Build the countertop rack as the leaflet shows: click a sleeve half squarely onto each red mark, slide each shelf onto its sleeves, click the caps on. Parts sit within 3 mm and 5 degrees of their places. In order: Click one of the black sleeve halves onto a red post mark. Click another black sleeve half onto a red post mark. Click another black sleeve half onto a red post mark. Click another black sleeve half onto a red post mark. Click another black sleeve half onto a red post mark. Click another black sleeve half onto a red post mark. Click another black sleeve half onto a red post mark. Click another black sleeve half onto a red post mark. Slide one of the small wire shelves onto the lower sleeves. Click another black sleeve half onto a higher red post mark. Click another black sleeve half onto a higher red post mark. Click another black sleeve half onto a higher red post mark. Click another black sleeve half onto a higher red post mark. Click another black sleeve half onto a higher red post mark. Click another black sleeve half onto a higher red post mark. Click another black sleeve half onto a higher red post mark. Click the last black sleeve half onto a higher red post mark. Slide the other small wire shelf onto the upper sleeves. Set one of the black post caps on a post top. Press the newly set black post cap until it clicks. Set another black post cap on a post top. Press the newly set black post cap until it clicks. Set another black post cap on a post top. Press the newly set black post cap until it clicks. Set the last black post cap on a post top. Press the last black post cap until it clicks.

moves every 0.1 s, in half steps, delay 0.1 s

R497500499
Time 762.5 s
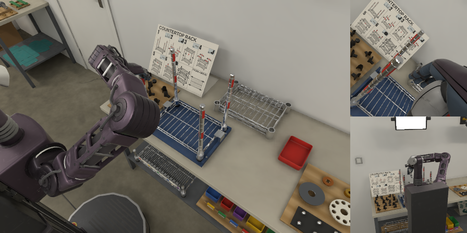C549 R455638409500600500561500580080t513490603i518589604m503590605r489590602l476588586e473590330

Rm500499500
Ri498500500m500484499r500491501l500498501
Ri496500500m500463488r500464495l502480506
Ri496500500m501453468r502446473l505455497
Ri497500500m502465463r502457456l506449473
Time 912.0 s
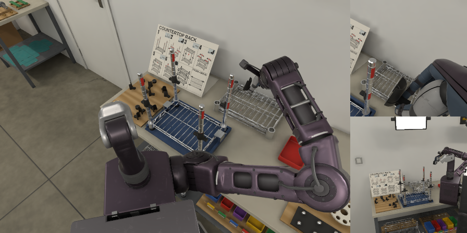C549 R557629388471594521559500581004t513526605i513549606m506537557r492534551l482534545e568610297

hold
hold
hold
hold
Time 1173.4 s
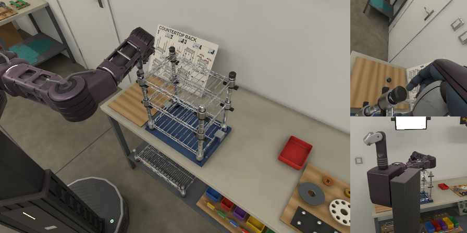C549 R458631424501600500467501594025t512514604i512566605m505537562r492534556l482533550e435589346

R451486546497520495500
R439504561500526496500
R436528563502530499500
R444550560506530501500
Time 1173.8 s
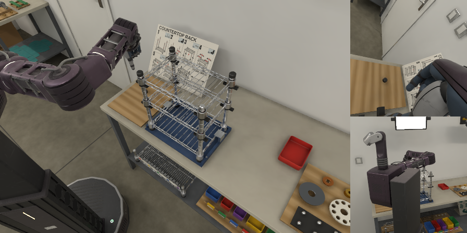C549 R449630432504600497480503598025t512514604i512566606m505536562r492534556l482533550e435584348

R456574557508530505500
R468588554509528506500
R477596556509526506500
R482598557508526505500e533532569
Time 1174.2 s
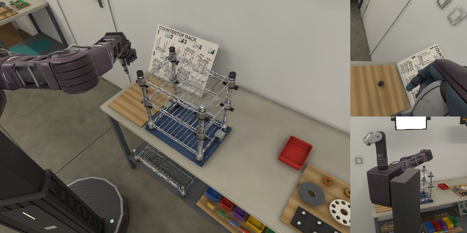C549 R441645443500600502500498600025t512514604i512566606m505536562r492534556l482533550e437579356

R487598561504526502500e535566568
R492594565503526501500e530586569
R495590570500528500500
R497588573499528498500
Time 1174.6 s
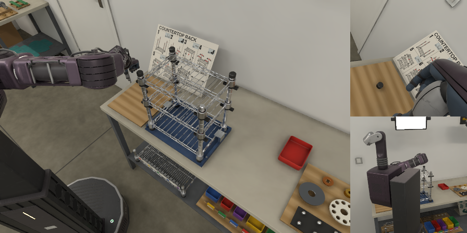C549 R439665456498600504517496598025t512514604i512566606m505536562r492534556l482533550e444590369

R500584577497528495500
R501582578497528495500
R503582579497530495500
R505584578497530495500
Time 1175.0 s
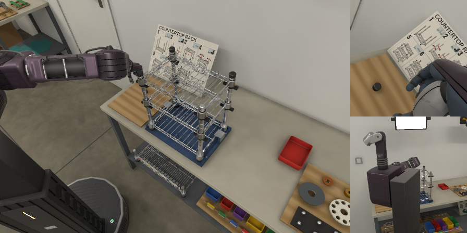C549 R439682471500600502535498594025t512514604i512566606m505536562r492534556l482533550e446601390

R507586574496528498500
R508588571497526499500e452538621
R507588567498526501500
R509588561498526501500
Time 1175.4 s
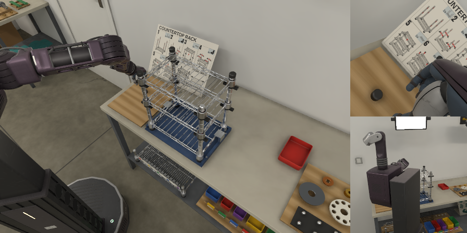C549 R440699485501600500551500586025t512514604i512566606m505536562r492534556l482533550e439606416

R509574554501522502500
R507558541501516502500
R505534523
R503512508
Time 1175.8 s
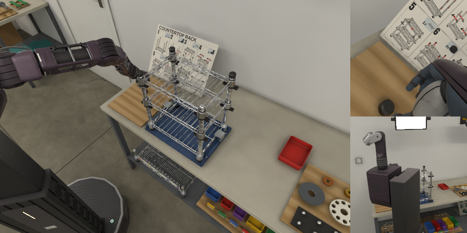C549 R442714495499600499562501579025t512514604i512566606m505536562r492534556l482533550e427617432

hold
R499498498500502500500
hold
hold
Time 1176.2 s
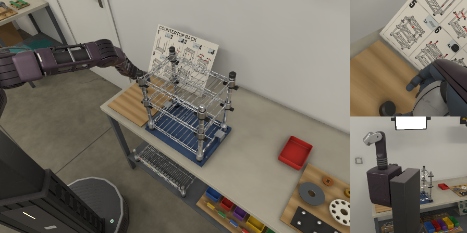C549 R442714496499600499563501578025t512514604i512566606m505536562r492534556l482533550e425619433

hold
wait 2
R501498494
hold
R501498494
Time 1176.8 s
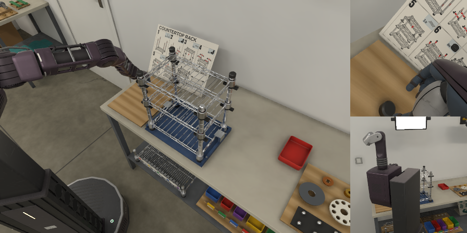C549 R442714496499600499563501578025t512514604i512566606m505536562r492534556l482533550e425619433

hold
hold
R497498499
R497506499
R497528499501500497500
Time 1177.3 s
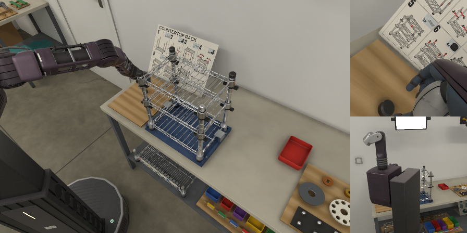C549 R442714495499600499563501578025t512514604i512566606m505536562r492534556l482533550e426619433

R496548498
R496552498501500497500
R497544499
R497530499502500499500
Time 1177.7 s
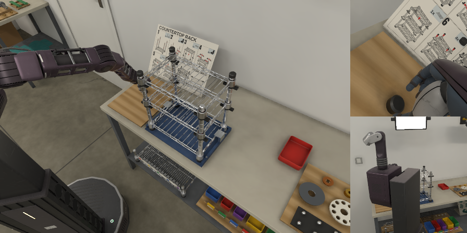C549 R442723495500600499563500578025t512514604i512566606m505536562r492534556l482533550e421626435

R498518497
R499506498
hold
hold
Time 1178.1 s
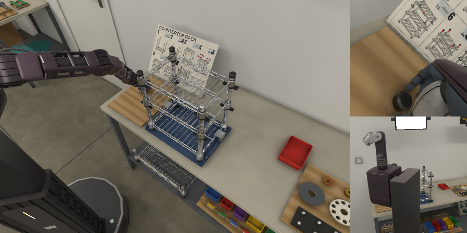C549 R442727495500600500563500578025t512514604i512566606m505536562r492534556l482533550e418631435

hold
Rt500505500i500494500
hold
Ri500493500
Rt500504500i500493500
Rt500504500i500493500
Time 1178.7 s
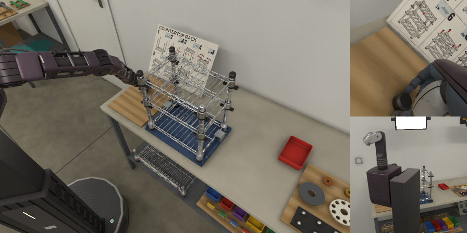C549 R442727496500600500563500578018t512518605i512560606m505536562r492534556l482533550e417631435

Rt500504500i500493500
Rt501502500i501496499
Rt501506498i501492497m500500499r500500499l500500499
Rt501509498i501491497m500500497r500500497l500500498
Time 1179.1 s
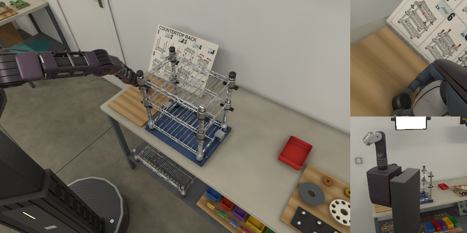C549 R442727496500600500563500578014t512519605i512555606m505536562r492534556l482533550e418631435

Rt501510498
Ri501492498m500500497l501500498
Rm500500497r500500498l501500498
Rt500509498r500500498
hold
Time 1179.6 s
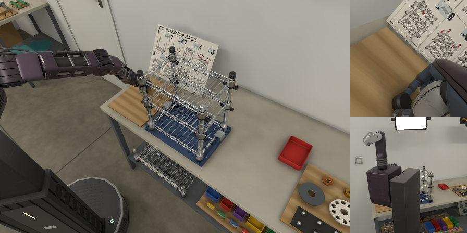C549 R442727496500600500563500578013t513520605i513554605m505537558r492534552l483533547e417631435

Rm500500497r500500498l500500498
R498496497
R498472497
R500442496t501509498m500501498r500501498l500501499e539442494
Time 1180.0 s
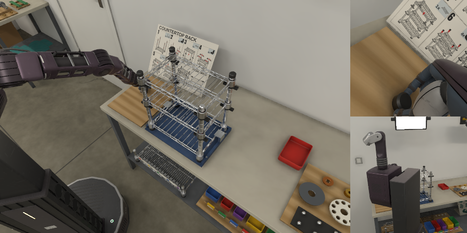C549 R442727495500600500563500578013t512520604i513554605m505537555r492534550l482533545e418631435

R503412486
R507394474
R510388460
R512386452
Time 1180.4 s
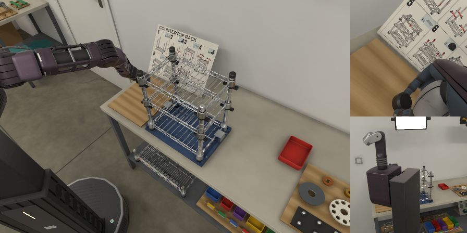C549 R443712494501600500563499578013t512520604i513554605m505538553r492535549l482534544e428617431

R514388448
R514390448
R517392449
R518392448
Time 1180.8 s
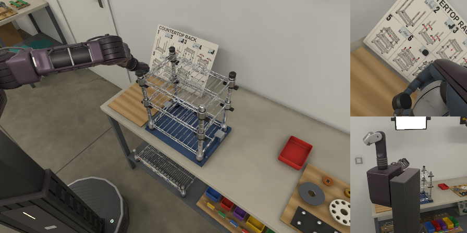C549 R446689484501600500563499578013t512520604i513554605m505538553r492535548l482534544e441604413

R520392446501500502500
R521396444e513490399
R524398442e507494405
R526400440e501498409
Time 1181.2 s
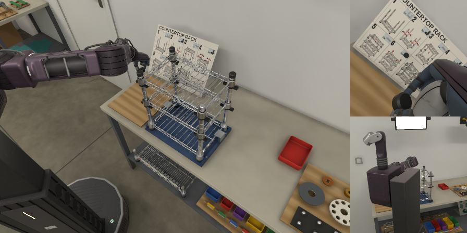C549 R450668473500600501563499578013t512520604i513554605m505538553r492535548l482534544e446600392

R528402437
R531404434
R535410429
R539414427
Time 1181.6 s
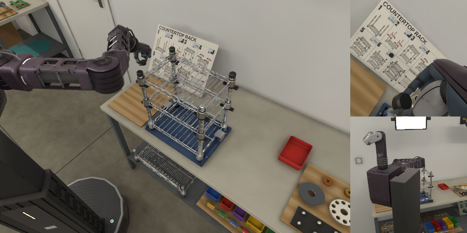C549 R456648461500600501563499578013t512520604i513554605m505538553r492535548l482534544e445599374

R545422423e483498430
R550430420
R555440416
R561448413
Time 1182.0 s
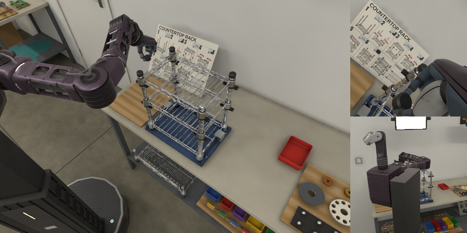C549 R466633445500600501563499578013t512520604i513554605m505538553r492535548l482534544e442597360

R563460409
R567470409e475476454
R569482408e479484461
R570488409e485500474
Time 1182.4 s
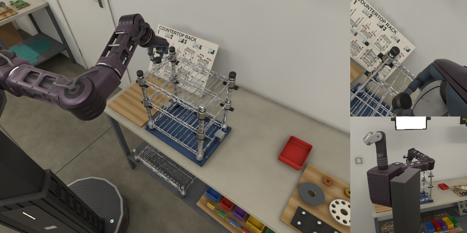C549 R481624424500600501563499578013t512520604i513554605m505538553r492535548l482534544e435594347

R572498408497500499500
R570506409
R570508409
R571512407
